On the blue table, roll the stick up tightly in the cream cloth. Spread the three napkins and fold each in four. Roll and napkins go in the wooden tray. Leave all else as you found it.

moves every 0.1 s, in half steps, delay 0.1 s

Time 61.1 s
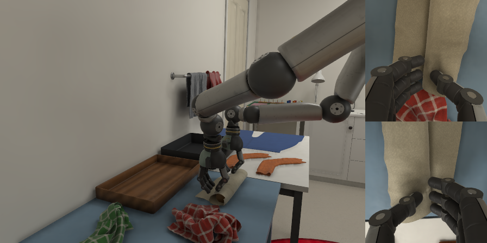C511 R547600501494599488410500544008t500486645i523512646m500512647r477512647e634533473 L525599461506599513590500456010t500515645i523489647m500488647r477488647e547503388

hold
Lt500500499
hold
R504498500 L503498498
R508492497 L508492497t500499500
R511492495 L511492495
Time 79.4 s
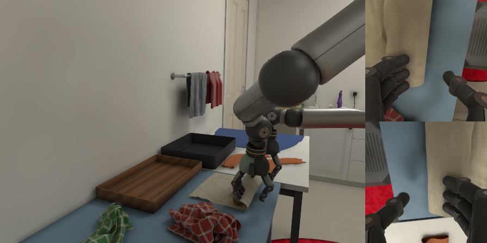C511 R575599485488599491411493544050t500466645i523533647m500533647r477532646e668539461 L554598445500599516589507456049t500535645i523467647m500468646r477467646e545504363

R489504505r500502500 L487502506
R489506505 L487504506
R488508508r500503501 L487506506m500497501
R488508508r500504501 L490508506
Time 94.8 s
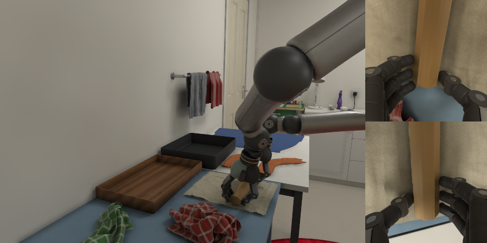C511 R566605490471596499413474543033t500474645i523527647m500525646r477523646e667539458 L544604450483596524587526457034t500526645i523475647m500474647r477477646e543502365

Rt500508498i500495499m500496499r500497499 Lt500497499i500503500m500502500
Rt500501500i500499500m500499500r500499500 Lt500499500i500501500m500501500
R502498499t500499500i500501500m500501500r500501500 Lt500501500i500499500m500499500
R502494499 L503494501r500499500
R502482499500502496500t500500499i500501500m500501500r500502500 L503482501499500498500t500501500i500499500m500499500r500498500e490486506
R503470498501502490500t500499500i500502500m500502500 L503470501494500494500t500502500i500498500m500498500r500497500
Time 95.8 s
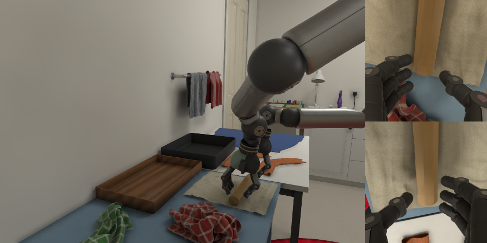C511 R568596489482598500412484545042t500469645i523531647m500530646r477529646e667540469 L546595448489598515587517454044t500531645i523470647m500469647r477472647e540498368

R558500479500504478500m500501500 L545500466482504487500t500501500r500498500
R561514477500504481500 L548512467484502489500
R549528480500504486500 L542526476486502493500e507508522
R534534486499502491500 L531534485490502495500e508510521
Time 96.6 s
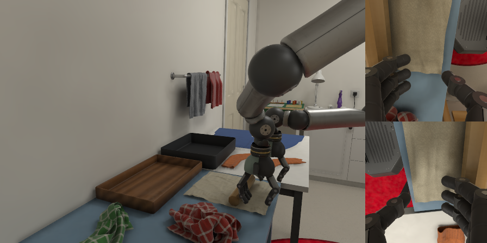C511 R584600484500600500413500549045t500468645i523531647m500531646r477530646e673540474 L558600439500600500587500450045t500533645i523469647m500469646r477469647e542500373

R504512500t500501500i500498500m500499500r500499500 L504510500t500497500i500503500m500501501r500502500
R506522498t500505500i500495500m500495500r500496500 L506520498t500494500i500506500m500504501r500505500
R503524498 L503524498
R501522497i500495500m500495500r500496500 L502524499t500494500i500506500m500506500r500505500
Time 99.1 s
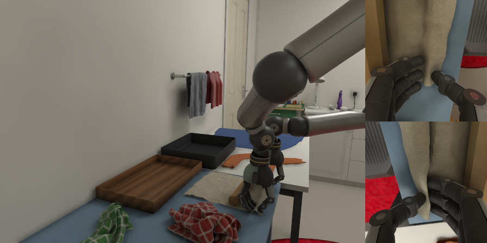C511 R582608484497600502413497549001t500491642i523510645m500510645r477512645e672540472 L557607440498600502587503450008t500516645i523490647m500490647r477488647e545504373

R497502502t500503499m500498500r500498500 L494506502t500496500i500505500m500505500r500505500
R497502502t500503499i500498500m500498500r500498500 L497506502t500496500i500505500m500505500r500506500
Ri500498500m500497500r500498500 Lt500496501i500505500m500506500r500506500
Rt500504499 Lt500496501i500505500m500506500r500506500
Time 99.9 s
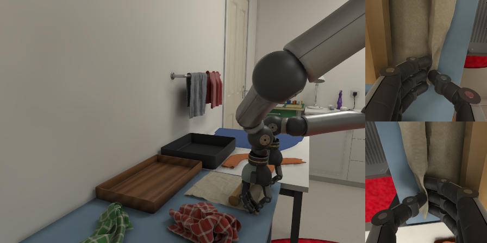C511 R581608485497600502413497549000t500492642i523506645m500509646r477508645e671540472 L556607441497600502587503450000t500511645i523499646m500495647r477498646e545503374

R497488502499500498500t500505498 L497490499499500498500
R495480503498500497500r500499500 L494482502498500497500
R494476506497500495500t500505498i500498499m500494498r500498500 L493476504497500495500
R489474509497500495500 L490474506497500495500
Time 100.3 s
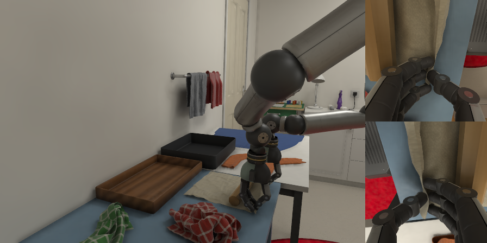C511 R580605485499600501413499549000t500493642i523505645m500510646r477507645e669540473 L555604441499600501587501450000t500510645i523502645m500494648r477503644e543502375

R483474511496500493500 L485474510496500493500
R479476511496500490500 L480476513495500492500
R477480512495500489500t500506498 L475478513495500489500e488476529
R485488510495500492500 L485488507496500490500
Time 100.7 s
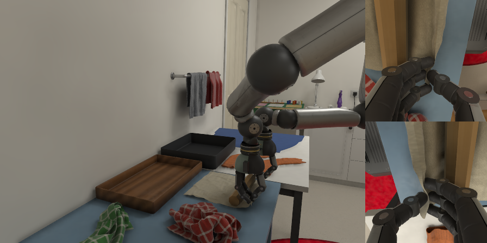C511 R576599488505600498413506549000t500493643i523504645m500510646r477506645e660540475 L551598444505600497587494450000t500510645i523502645m500494648r477504644e542498379

R495496503498500497500 L495496503
Rm500493498
Ri500498500r500499500
hold
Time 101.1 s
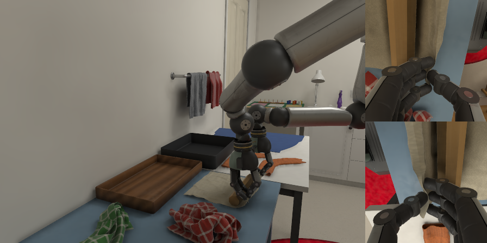C511 R575598489508600496413509549000t500494643i523504645m500511647r477505645e659540475 L550597444508600496586491451000t500510645i523502645m500494648r477504644e541497380

hold
Rt500506497
R501504502m500492498 L499504498
Ri500498499
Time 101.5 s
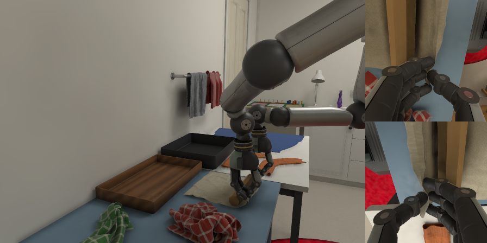C511 R575598489508600496413509549000t500494643i523504645m500510647r477505645e659540475 L549597444508600496586491451000t500510645i523502645m500494648r477504644e541497380

hold
Rt500507497m500492497r500499500
hold
R498500501 L497500499
R490496506500500496500 L489496505498500497500
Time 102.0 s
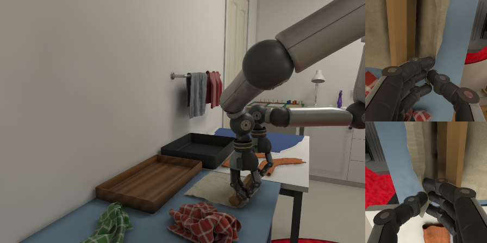C511 R575598489508600496413509549000t500494643i523503645m500510647r477504645e658540475 L549597444508600496586491451000t500510645i523502645m500494648r477504644e541497380

R481492512496500490500 L481492512495500492500
R478492514494500490500 L478492514494500490500
R476496515494500490500 L477496512495500489500e496478543
R476498515494500487500 L477498512494500487500e500474548
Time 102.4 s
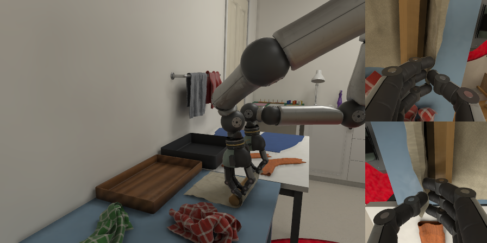C511 R570597492515599492414517549000t500494643i523503645m500510647r477504645e649538476 L544596447516598492586483451000t500510645i523502645m500494648r477504644e541494387

R477500512494500487500 L475500513495500489500e506480553
R477502512496500490500 L477502512495500492500
R478504514497500492500 L477504512496500493500
R480504513497500495500 L480506510497500495500
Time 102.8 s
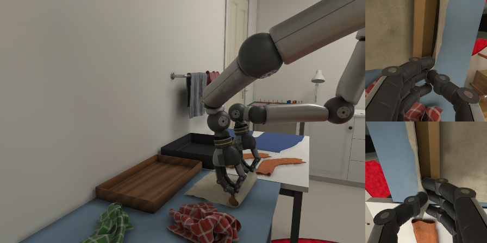C511 R565597495524596489416526548000t500494643i523503645m500510647r477504645e638535479 L539596450523597489584474452000t500510645i523502645m500494648r477504644e544492398

R480504510 L480504510498500497500
R483506511 L484506508e514488541
R488506508500500500500 L488506508
R495504503
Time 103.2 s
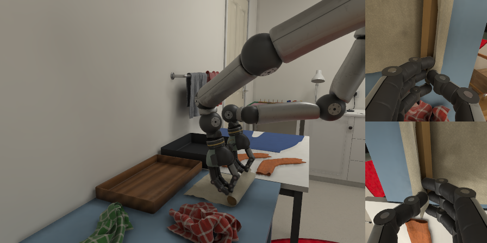C511 R561598497525596488417528548000t500494643i523503645m500510647r477504645e633533480 L535597452525596487583472452000t500510645i523502645m500494648r477504644e547490407

hold
hold
hold
hold
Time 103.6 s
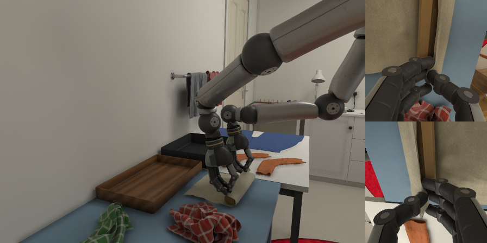C511 R560598497525596488417528548000t500494643i523503645m500510647r477504645e632532480 L535597453525596488584472452000t500510645i523502645m500494648r477504644e547490407

hold
R503500498 L503498498
hold
hold
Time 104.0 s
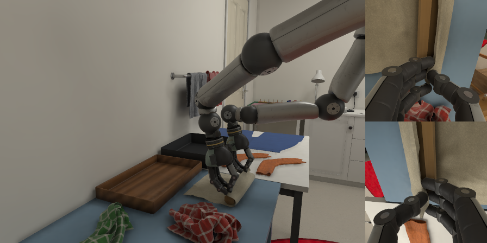C511 R561598497525596488417528548000t500494643i523503645m500510647r477504645e633533480 L535597453525596488584472452000t500510645i523502645m500494648r477504644e547490406

hold
R499502503501500502500t500506497i500499500m500493497r500501500 L500502500501500502500t500490495i500501499m500509496r500498500
R498502504502500503500t500497499i500507501m500501498r500508501 L498502501502500503500t500499498i500491501m500500498r500489502
R497502502502500503500t500485501i500518502m500511499r500517502 L497502499502500503500t500512500i500480502m500487499r500477503e492488498
R497502502502500503500t500479502i500521502m500515500r500518502 L497500499502500503500t500518500i500478501m500483498r500473502
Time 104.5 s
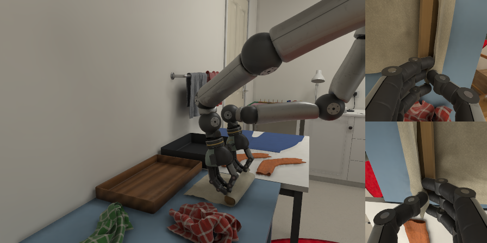C511 R560598497523597489416526548000t500493643i523506645m500511646r477507645e633533480 L534597453523597488584474452000t500510644i523499645m500493648r477499645e546489405

R497500502502500503500t500481502i500517501m500515501r500516501 L497500502502500503500t500518501i500483501m500483499
R497500502502500503500i500510500 L498502501502500503500t500512500i500486501m500488500r500488500
R497502502502500503500m500504500 L498502501502500503500t500505500
R497502502502500503500 L497502502502500503500t500502500
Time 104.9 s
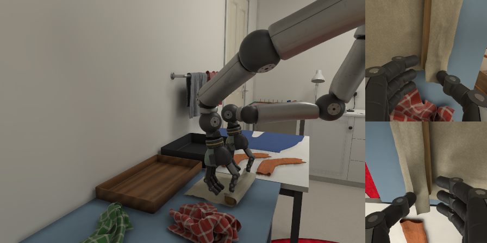C511 R559598498521597490416523548034t500474645i523525647m500526647r477525647e633533480 L533597453521597490585477452033t500527645i523478647m500476646r477475646e545489404

R497502502500500504500 L497502502502500503500i500498500m500499500
R497502502500500504500 L498502501502500503500
R497502499502500503500 L498502501500500504500
R496502500502500503500 L497502502500500504500
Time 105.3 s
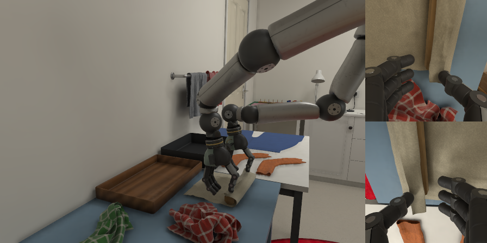C511 R558598499518598491415520548036t500472645i523526647m500526647r477526647e634533480 L532597454518598491585480452036t500528645i523474647m500474647r477474647e544489403

R497502502502500503500 L497500502502502503500
R497502502502500503500 L497500502502500503500
L498502501502500503500
L501502497
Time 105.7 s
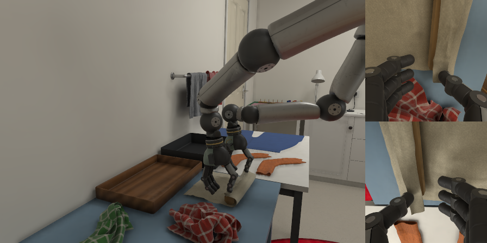C511 R556598499516598492415518549036t500472645i523526647m500526647r477526647e634533480 L531598455516598492586482451036t500528645i523474647m500474647r477474647e544488403

hold
hold
R501492502501500502500 L503492501501500502500
R501484502502500506500 L503484501502500503500
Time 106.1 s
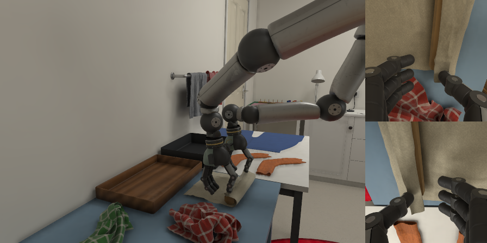C511 R556598499516598492415518549036t500472645i523526647m500526647r477526647e634533480 L531598455515599492585483451036t500528645i523474647m500474647r477474647e543488402

R502480499503500508500 L502480499503500505500
R507480496504500507500 L504480495503500508500
R513484494504500507500 L512482492504500510500
R520488490503500508500 L520486490505500508500
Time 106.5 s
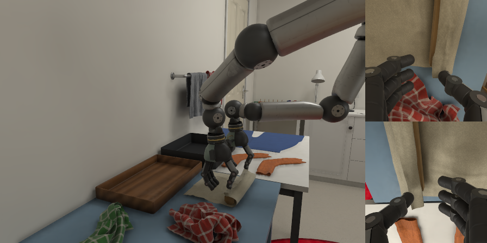C511 R557594499511599495414512549036t500472645i523526647m500526647r477526647e639535480 L531593454510599495586488451036t500528645i523474647m500474647r477474647e539486395

R529498486503500508500 L527496487504500507500
R532506484505500508500 L532508484504500507500
R529518486505500508500 L531518485503500508500e497506481
R524526489503500508500 L526524488503500508500e500506488
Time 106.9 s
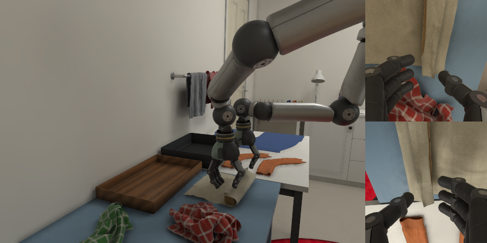C511 R563594496504600498413505549036t500472645i523526647m500526647r477526647e649538478 L537593452504600498587495450036t500528645i523474647m500474647r477474647e538487388

R515526493502500506500 L515526493504500507500
R507522496503500505500 L508522495503500505500
R503514498 L503514498
hold
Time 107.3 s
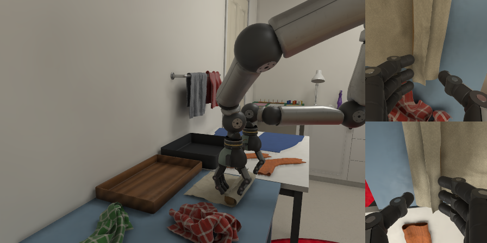C511 R565599495500600500413500549036t500472645i523526647m500526647r477526647e653539476 L540598450500600500587500450036t500528645i523474647m500474647r477474647e538489387

hold
hold
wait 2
L500500500
hold
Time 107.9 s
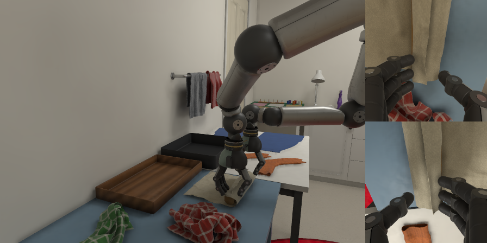C511 R565599495500600500413500549036t500472645i523526647m500526647r477526646e653539476 L540598450500600500587500450036t500528645i523474647m500474647r477474647e538489387

hold
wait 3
Le506516494
Le514534484
Le518542484
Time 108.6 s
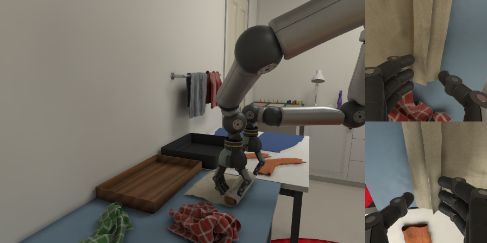C511 R565599495500600500413500549036t500472645i523526647m500526647r477526646e653539476 L540598451500600500587500450036t500528645i523474647m500474647r477474647e540493385

Le521542484
Le523542488
Le524540489
Le526540493
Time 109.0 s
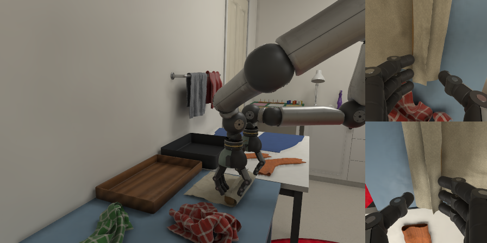C511 R565599495500600500413500549036t500472645i523526647m500526647r477526646e653539476 L539598451500600500587500450036t500528645i523474647m500474647r477474647e545502381

Le528538496
L503502498e529538498
Le531536499
Le533534503
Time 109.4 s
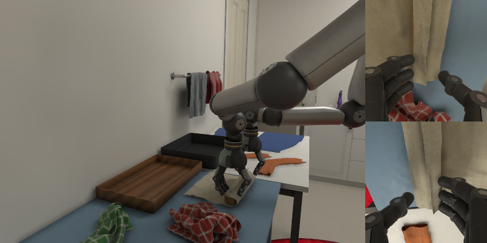C511 R565599495500600500413500549036t500472645i523526647m500526647r477526646e653539476 L540598450500600500587500450036t500528645i523474647m500474647r477474647e552511380

Le533532507
R495502503 L495504503e518516513
R485504507 L488506510e507504519
R482504509 L488506510e493490519
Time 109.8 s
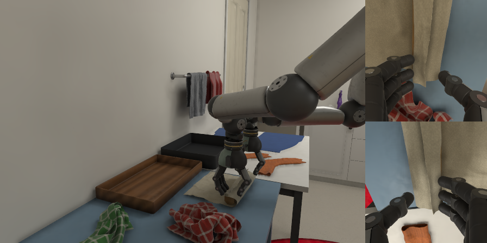C511 R564599496500600500413500549036t500472645i523526647m500526647r477526646e651538476 L539598451500600500587500450036t500528645i523474647m500474647r477474647e556515381

R484502508 L483500511e485482517
R485500507 L485498507
R487498506 L487496506500500500500
R487498506499500498500 L487500506498500497500
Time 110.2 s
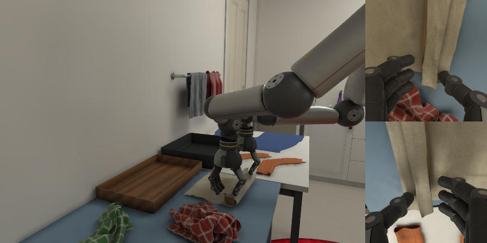C511 R560599498500600500413500549036t500472645i523526647m500526647r477526646e647538477 L535598453500600500587500450036t500528645i523474647m500474647r477474647e554512384

R487500506497500495500 L488502508497500495500
R485504507495500492500 L487502509496500493500
R487504509496500490500 L485502507496500490500
R487504509496500490500 L484504508496500490500
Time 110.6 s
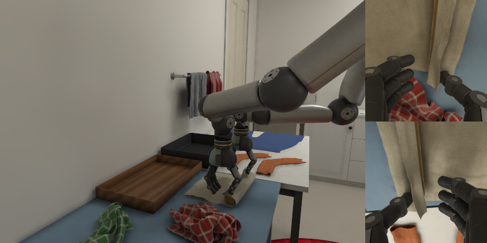C511 R557599499505600497413506549036t500472645i523526647m500526647r477526646e640536478 L532598455505600498587495450036t500528645i523474647m500474647r477474647e552509391

R487506506495500489500 L485506507495500489500
R485510507494500487500 L484510508492500488500
R485512507493500485500 L484512508494500487500e512454592
R487516506491500487500 L465510520500498496500e515458576
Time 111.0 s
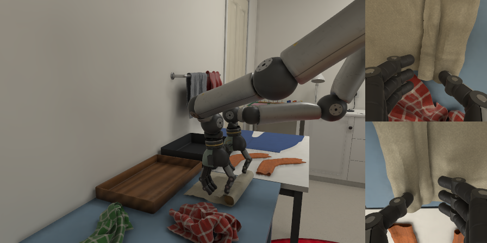C511 R554600501514599493414516549036t500472645i523526647m500526647r477526646e630531480 L528599457514599493586485451036t500528645i523474647m500474647r477474647e553500406

R490520504494500490500 L461510518500498500500e511472550
R496520500496500490500 L500518496492500488500e508482531
R498524501496500490500 L518524491489502483500e508494516
R494518502496500490500 L516522495490502485500e510508505
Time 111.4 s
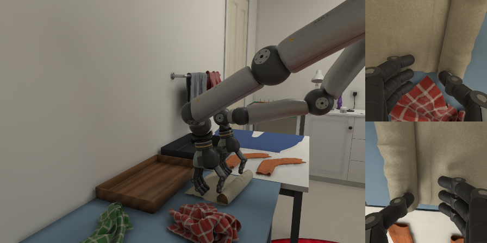C511 R551603502524596488416526548035t500473644i523526647m500526647r477526646e621526482 L524602459521597490584476452036t500528645i523474647m500474647r477474647e556496414

R497514499497500492500 L512514492494500490500e509512499
Rt500499501 L507508493497500495500e505508497
L501502497500500500500
R504500500
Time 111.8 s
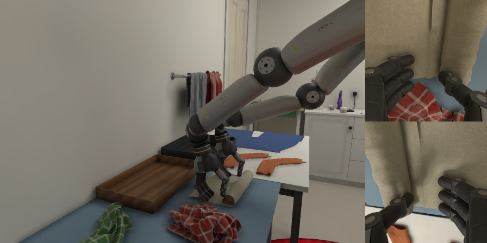C511 R551605502528595487418531547036t500472645i523526647m500526647r477526646e617523483 L526604458528595486582468452036t500528645i523474647m500474647r477474647e557498414

hold
hold
hold
hold
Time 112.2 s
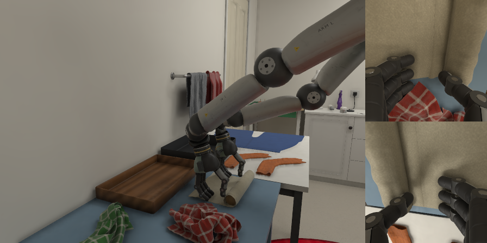C511 R551605502528595487418531547037t500472645i523526647m500526647r477526647e617523483 L526604458528595486582469452036t500528645i523474647m500474647r477474647e557498414

R499500498 L502500496
hold
L502498496
hold
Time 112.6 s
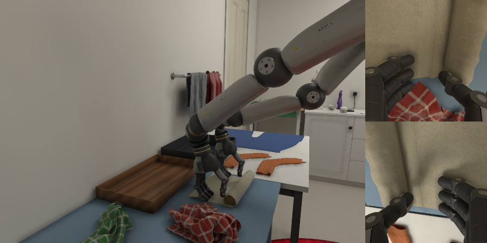C511 R550605502528595487418531547037t500472645i523526647m500526647r477526646e617523483 L525604458528595486582469453036t500528645i523474647m500474647r477474647e557498414

hold
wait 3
Re500498512
hold
hold
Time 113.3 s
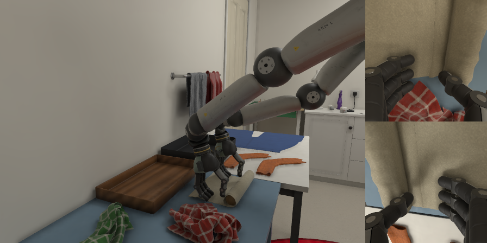C511 R551605502528595487418531547037t500472645i523526647m500526647r477526646e617523485 L525604458528595486582469453036t500528645i523474647m500474647r477474647e557498414

R502500499e493492514
R501496497499500503500e497496514 L502496499502500503500
R501486497499500510500 L502486503507498507500e493506485
R503476493499500517500 L503476505514498510500e497532462
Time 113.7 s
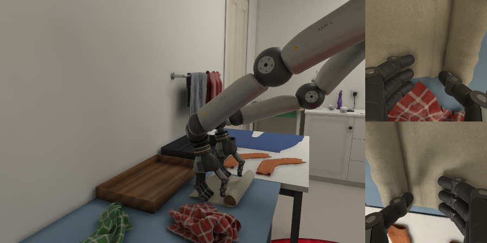C511 R550604502526596487417529547037t500472645i523526647m500526647r477526646e619525485 L525604459526596487583471452036t500528645i523474647m500474647r477474647e556498413

R506472487500500522500 L513472499518498513500e504556440
R511472484501500523500 L523472495519498514500e513568428
R511476484503500527500 L528476496519498514500
R511482484501500528500 L528480499521496515500
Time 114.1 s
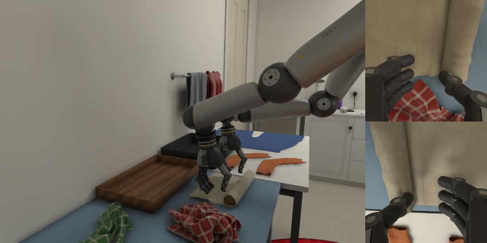C511 R551598499510599487413515547037t500472645i523526647m500526647r477526646e632533477 L528598459516599500586486450036t500528645i523474647m500474647r477474647e560514397

R513488482501500528500 L528488499522496517500
R517494482501500528500 L528494496521498518500
R519500481500500526500 L527498497520498516500
R515504483502500525500 L523504499519498514500
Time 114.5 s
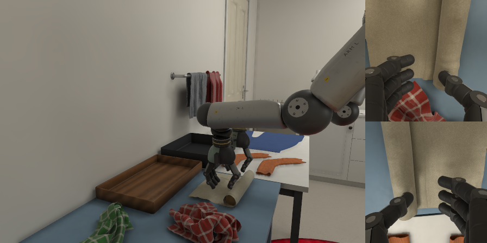C511 R553596495489599488412495547037t500472645i523526647m500526647r477526646e645537469 L534595459503599516587505451036t500528645i523474647m500474647r477474647e570526380

R511508488502500518500 L516510499514498510500
R507512496 L507512500
R502514499 L503514501
R500514500 L501514502
